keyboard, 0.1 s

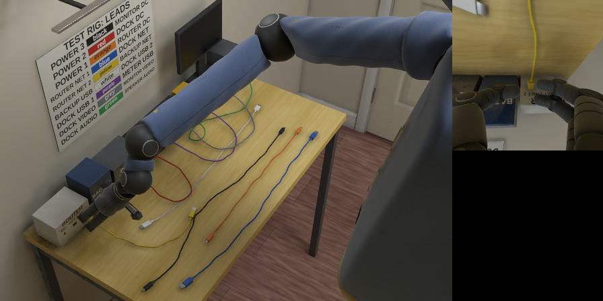R -353 1303 1105, -52 81 27, -54 -6 -84, 25, tips 0 -25 158, 15 23 160, -15 23 160. Base. Camera 1370, 0 69 72, 100 0 0

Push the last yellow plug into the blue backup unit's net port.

> d16 r4 w2 k1 e4 l1
